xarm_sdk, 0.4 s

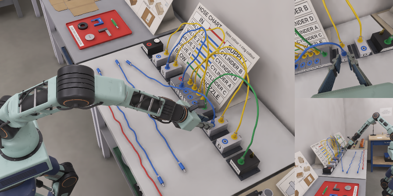R 692 -181 87, 71 1 -71, 0 -100 -1, 24. Base. Camera 149 -757 1121, 29 58 -76, 90 -44 0
arm.set_servo_cartesian([692.3, -180.9, 87.2, -179.3, -44.9, -0.5])
arm.set_gripper_position(150)
base.move(0.0, 0.0, 0.0)

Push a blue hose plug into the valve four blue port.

arm.set_servo_cartesian([639.8, -163.9, 113.8, -171.4, -35.0, -12.1])
